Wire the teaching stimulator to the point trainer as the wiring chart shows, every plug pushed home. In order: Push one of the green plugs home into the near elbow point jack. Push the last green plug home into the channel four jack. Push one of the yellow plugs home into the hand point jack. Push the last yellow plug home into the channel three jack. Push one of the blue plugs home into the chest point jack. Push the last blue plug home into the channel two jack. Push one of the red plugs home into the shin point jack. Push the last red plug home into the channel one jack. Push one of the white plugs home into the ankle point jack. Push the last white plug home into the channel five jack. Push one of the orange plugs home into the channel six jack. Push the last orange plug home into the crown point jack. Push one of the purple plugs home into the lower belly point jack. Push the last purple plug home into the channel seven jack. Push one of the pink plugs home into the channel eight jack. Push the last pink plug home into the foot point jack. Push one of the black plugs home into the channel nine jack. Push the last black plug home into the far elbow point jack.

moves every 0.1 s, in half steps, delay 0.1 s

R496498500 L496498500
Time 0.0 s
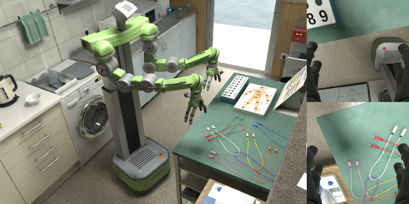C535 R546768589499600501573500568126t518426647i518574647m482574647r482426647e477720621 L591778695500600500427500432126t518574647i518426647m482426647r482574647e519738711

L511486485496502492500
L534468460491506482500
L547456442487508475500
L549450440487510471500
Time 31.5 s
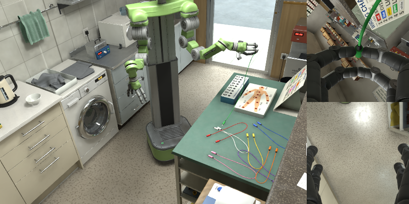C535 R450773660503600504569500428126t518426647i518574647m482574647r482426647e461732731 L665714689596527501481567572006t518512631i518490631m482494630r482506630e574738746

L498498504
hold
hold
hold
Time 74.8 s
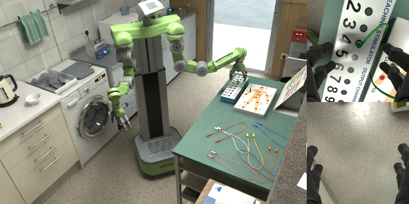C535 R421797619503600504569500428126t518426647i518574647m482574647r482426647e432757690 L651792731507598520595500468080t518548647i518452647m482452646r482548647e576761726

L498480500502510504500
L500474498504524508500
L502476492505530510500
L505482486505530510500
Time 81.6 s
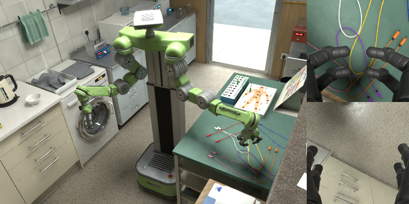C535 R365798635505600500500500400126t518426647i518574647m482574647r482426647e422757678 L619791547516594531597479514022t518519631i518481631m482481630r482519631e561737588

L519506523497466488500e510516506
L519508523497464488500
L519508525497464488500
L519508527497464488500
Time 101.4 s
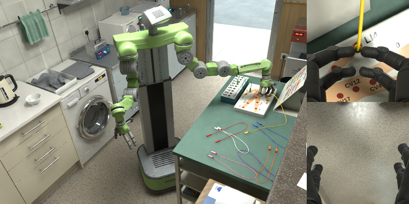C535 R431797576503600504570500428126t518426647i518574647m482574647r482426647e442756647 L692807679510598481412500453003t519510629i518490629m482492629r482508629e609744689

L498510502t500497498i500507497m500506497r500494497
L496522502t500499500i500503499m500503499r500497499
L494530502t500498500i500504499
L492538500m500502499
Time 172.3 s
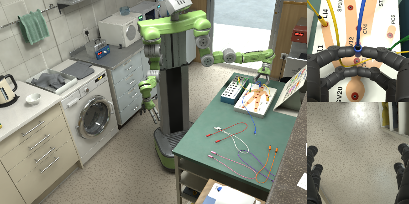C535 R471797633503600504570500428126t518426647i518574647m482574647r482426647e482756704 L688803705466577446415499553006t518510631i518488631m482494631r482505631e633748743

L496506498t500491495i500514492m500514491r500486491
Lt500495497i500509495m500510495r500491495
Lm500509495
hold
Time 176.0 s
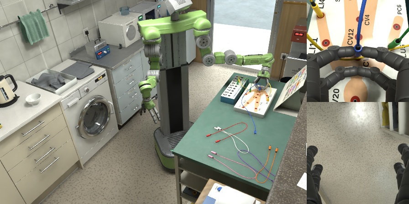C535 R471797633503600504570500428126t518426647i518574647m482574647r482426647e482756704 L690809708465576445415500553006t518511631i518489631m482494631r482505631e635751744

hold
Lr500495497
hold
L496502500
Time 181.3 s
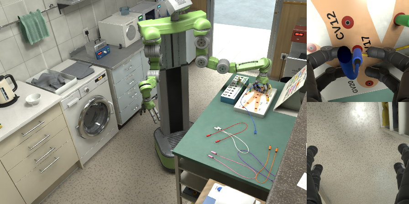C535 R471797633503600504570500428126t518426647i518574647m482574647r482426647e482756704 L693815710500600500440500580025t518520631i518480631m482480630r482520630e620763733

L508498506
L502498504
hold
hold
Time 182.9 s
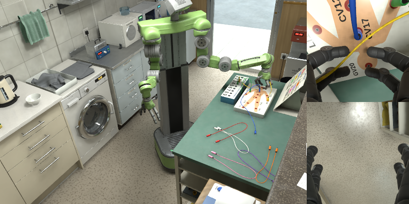C535 R471797633503600504570500428126t518426647i518574647m482574647r482426647e482756704 L696807712500600500440500580024t518520631i518480631m482480630r482520630e623758733

L488490495494488504500t500496499i500503499m500503499r500497499
L486502497488474509500t500492497i500509496m500509496r500491496
L486504499485468511500t500501500i500501500m500501500r500499500
L486506499485468513500t500497499i500506498m500506498r500494498
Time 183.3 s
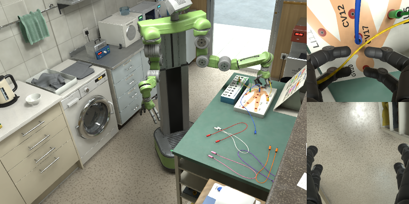C535 R471798633503600504570501428126t518426647i518574647m482574647r482426647e482756704 L693806711496600494430502571013t518514629i518485629m482485628r482514628e622757734

L488506499487468513500t500502502i500499502m500498502r500502502
L488504499487470513500t500498499i500504499m500504499r500496499
L490502498492482508500t500502501i500498502m500497502r500503502
Li500498501
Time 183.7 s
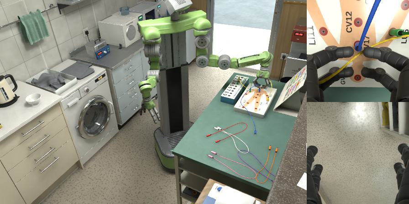C535 R471797633503600504570500428126t518426647i518574647m482574647r482426647e482756704 L690807710489598483416500554012t518514630i518487629m482487629r482513629e622755736

hold
Lt500497501i500502501m500502501r500498501
Lt500494500i500505500m500505500r500495500
hold
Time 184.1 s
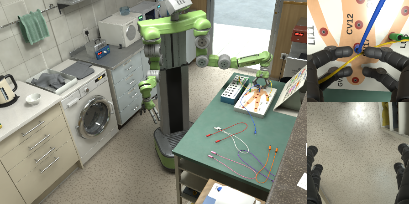C535 R471798633503600504570500428126t518426647i518574647m482574647r482426647e482756704 L690807710489598483415500553013t518514631i518486631m482485631r482514631e622756736

Lt500499499i500503499m500503499r500497499
Lt500495497i500509495m500509495r500491495
Lt500501500i500502499m500502499r500498499
L498500502t500497498i500507497m500506497r500494497
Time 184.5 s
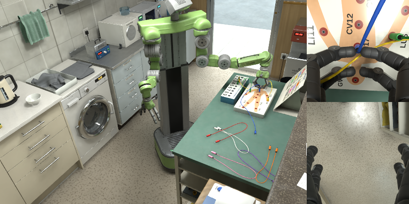C535 R471797633503600504570500428126t518426647i518574647m482574647r482426647e482756704 L690807710489598483415500553002t518510629i518492629m482492628r482507628e622756736

L498510502t500495498i500508497m500506498r500494498
L496522502t500495498i500507497m500506498r500495498
L494532504t500496499i500506498m500504499
L494540504i500506498m500503499r500497499
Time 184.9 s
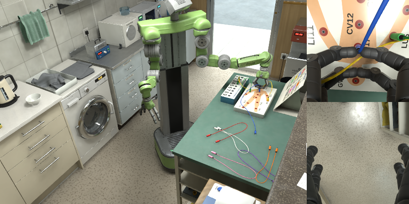C535 R470798633503600504570500428126t518426647i518574647m482574647r482426647e482756704 L690808710490598482415501553003t518510629i518491629m482494629r482506628e622757737

L494536502t500498500i500505499m500502499r500498499
Lt500498501
Lt500497501i500507499m500503498r500496498
Lt500496501i500509499m500505497r500495497
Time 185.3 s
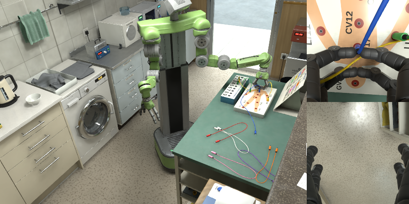C535 R470798633503600503570500428126t518426647i518574647m482574647r482426647e482756704 L690810710490598481415502553003t518510627i518490627m482493629r482506629e622757737

Lt500495500i500510498m500506496r500494496
Lm500506497r500494497
L494520502t500496500i500509498m500505497r500495497
L494510502t500500502i500503501m500499500r500501500
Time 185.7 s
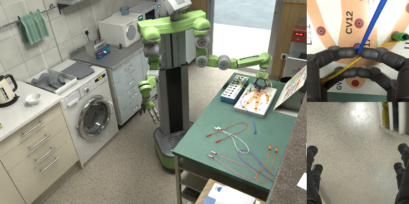C535 R470798633503600503570500428126t518426647i518574647m482574647r482426647e482756704 L690810710490598481415502553003t518509627i518490627m482494629r482506629e622757737

L494498500t500505503i500496503m500492502r500508502
L494486500t500508503i500493503m500490502r500511502
L496474500500506500500t500506502r500508501
L500460502496514498500t500506501i500493501m500493501r500507501
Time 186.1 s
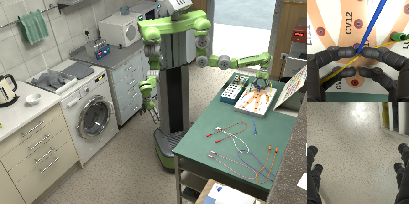C535 R471797633503600504570501428126t518426647i518574647m482574647r482426647e482756704 L690808710489598482415500553013t518515630i518486630m482486630r482513630e622755737

L502458506494522496500t500503500i500496500m500496500
L503466512492528496500
L505474518492532496500
L505478526492534496500r500501500
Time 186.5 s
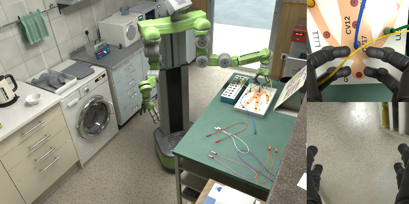C535 R471797633503600504570500428126t518426647i518574647m482574647r482426647e482756704 L691801711488597480427505568022t518519630i518481631m482481631r482518631e624752738

L504484538490534494500
L503488554490532494500
L501490566492528496500
L502492576494522496500e502484530
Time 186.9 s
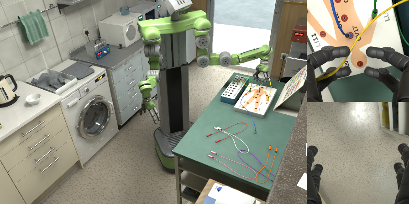C535 R471797633503600504570500428126t518426647i518574647m482574647r482426647e482756704 L692797721487596476446514583022t518519630i518481631m482481631r482519631e625751743

L501496566496514498500
L498498534498506498500
hold
L498498500502500500500
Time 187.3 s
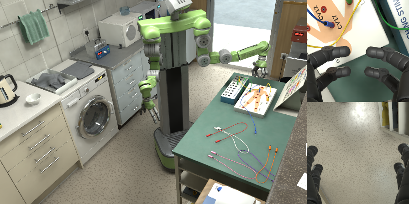C535 R471797633503600503570500428126t518426647i518574647m482574647r482426647e482756704 L693797732487596474454517587022t518519630i518481631m482481631r482519631e625749746

hold
hold
L496492492499512488500
L495488482495522476500
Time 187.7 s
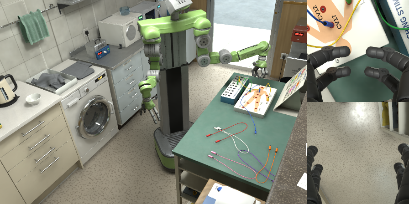C535 R471797633503600504570501428126t518426647i518574647m482574647r482426647e482756704 L693796731489596475458518589022t518519630i518481631m482481631r482519631e624750746

L490488469493526474500
L484490459495526474500
L479490445495526474500
L477492435493526476500
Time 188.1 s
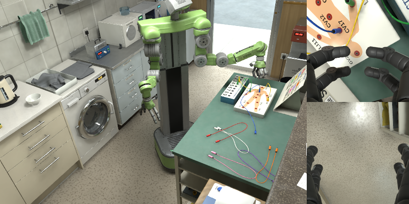C535 R471797633503600504570501428126t518426647i518574647m482574647r482426647e482756704 L691795723502596473478527594022t518519630i518481631m482481631r482519631e615758743

L474492423493528478500
L468492414495528478500
L465492408495528478500
L465494402495526480500
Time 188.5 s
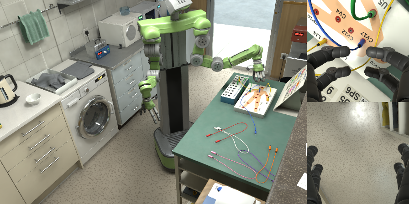C535 R471797633503600504570501428126t518426647i518574647m482574647r482426647e482756704 L685793705513594468504532595022t518519630i518481631m482481631r482519631e606764739

L465494400495524482500
L463494400495524484500
L463496402497524488500
L463496402499524488500
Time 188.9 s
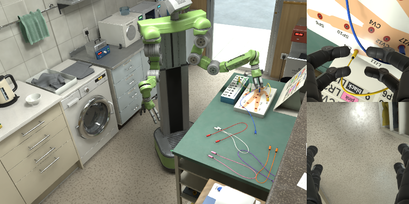C535 R471798633503600504570500428126t518426647i518574647m482574647r482426647e482756704 L676792679519590462529532590022t518519630i518481631m482481631r482519631e602767734

L463496402501524488500
L463496400500522490500
L463498402502522492500
L463498402502524492500
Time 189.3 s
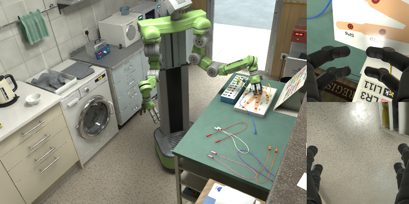C535 R471798633503600504570500428126t518426647i518574647m482574647r482426647e482756704 L669791660519590460544528585022t518519630i518481631m482481631r482519631e602767727

L463496400504524492500
L463496400506524492500
L463498400508526492500
L461500402512528495500
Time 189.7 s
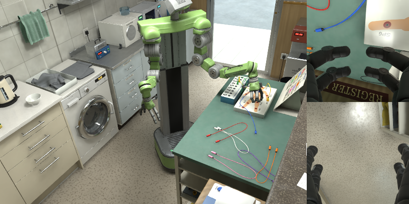C535 R471798633503600503570500428126t518426647i518574647m482574647r482426647e482756704 L661791637517591461561521577022t518519630i518481631m482481631r482519631e605764714

L463498406514528495500
L466498412516530495500
L472498426518532497500
L475498443518532497500
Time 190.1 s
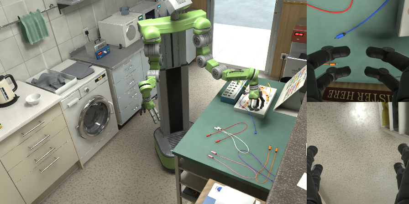C535 R471798633503600504570500428126t518426647i518574647m482574647r482426647e482756704 L652792617513594470577510563022t518519630i518481631m482481631r482519631e608755697

L482500461518532497500
L489500477518528497500
L495498490510516499500
L498498500504506500500
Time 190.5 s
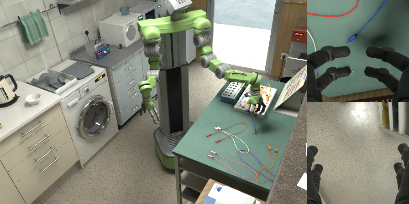C535 R471798633503600504570500428126t518426647i518574647m482574647r482426647e482756705 L649792609509598481589500545022t518519630i518481631m482481631r482519631e609747688

hold
hold
hold
hold
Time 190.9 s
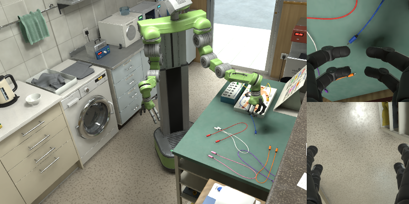C535 R471798633503600504570500428126t518426647i518574647m482574647r482426647e482756705 L649792609509598482590500544022t518519630i518481631m482481631r482519631e609747688

hold
L500500502
hold
L500498502
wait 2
L498502500494514500500
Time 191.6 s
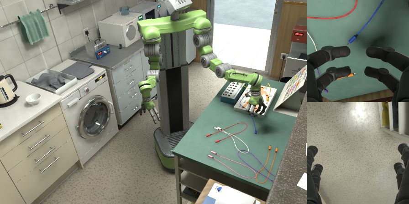C535 R471798633503600504570500428126t518426647i518574647m482574647r482426647e482756705 L649792609509598482590500544022t518519630i518481631m482481631r482519631e609747688

L498508496490528501500
L500518494490532501500
L502524492488532501500
L502532490488532501500
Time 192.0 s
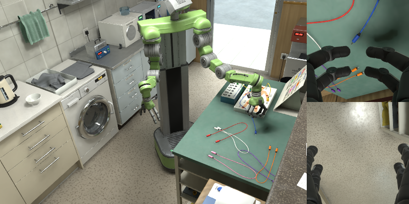C535 R471798633503600504570500428126t518426647i518574647m482574647r482426647e482756705 L649796607502596473597504522022t518519630i518481631m482481631r482519631e611751690

L505536488488532499500
L505536488486532499500
L503534488484532499500
L502530490484530497500
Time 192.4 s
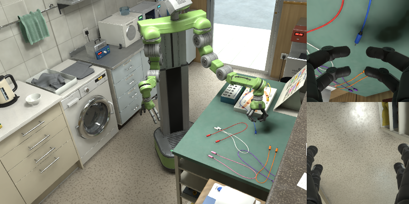C535 R471798633503600504570500428126t518426647i518574647m482574647r482426647e482756705 L649805603494593464600505497022t518519630i518481631m482481631r482519631e613755692

L502526492484530495500
L500520496484530495500
L498512500484528497500
L498504502490518498500
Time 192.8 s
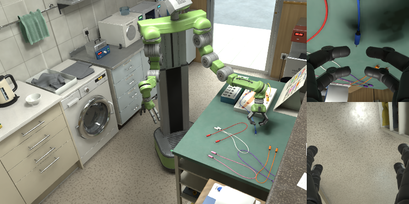C535 R471798633503600504570500428126t518426647i518574647m482574647r482426647e482756705 L650809602488589456597500474022t518519630i518481631m482481631r482519631e614758694

hold
hold
hold
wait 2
L494518492488500505500
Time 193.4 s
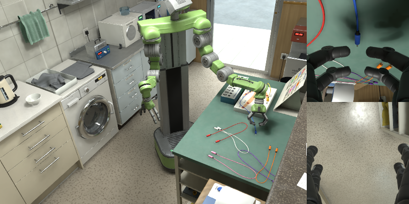C535 R471798633503600504570500428126t518426647i518574647m482574647r482426647e482756705 L649810601487588454596499472022t518519630i518481631m482481631r482519631e615759694

L491538482476500509500
L493542484472500509500
L497536490472498507500
L496534496474498507500
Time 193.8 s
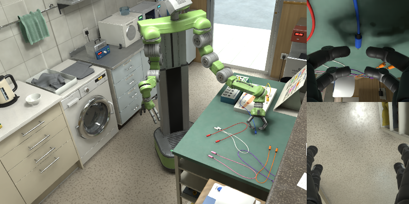C535 R471798633503600504570500428126t518426647i518574647m482574647r482426647e482756705 L648818597482577439596500472022t518519630i518481631m482481631r482519631e614765698

L498528500476500507500
L500514500484500503500
L498504502
hold
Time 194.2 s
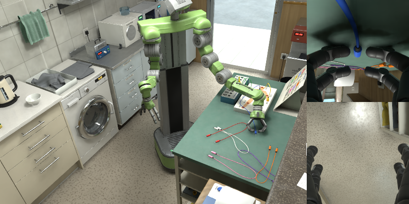C535 R471797633503600503570500428126t518426647i518574647m482574647r482426647e482756704 L648821597480569431596500472021t518519630i518481630m482481631r482519631e614768701

hold
L498502502t500497501i500502501m500503500r500497500
Lt500495501i500504501m500505500r500495500
hold
Lt500496500i500505500m500505500r500495500
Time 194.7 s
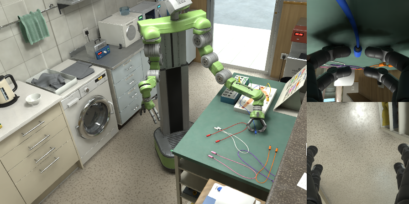C535 R471798633503600504570500428126t518426647i518574647m482574647r482426647e482756704 L648821597480569431596500472016t518515631i518483631m482484631r482516631e614768701

Lt500497500i500505500m500505500r500495500
Lt500497500i500505500m500505500r500495500
Lt500497500i500502500m500505500r500495500
Lt500502500i500499500m500505500r500495500
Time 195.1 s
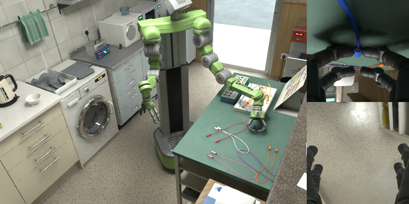C535 R471798633503600504570500428126t518426647i518574647m482574647r482426647e482756704 L648821597480569431596500472008t518512631i518487631m482490631r482510631e614768701

Lm500505500r500495500
Lt500498499i500504498m500502498r500497498
Lt500493497i500510495m500507494r500492494
Lt500490495i500515492m500512491r500488491
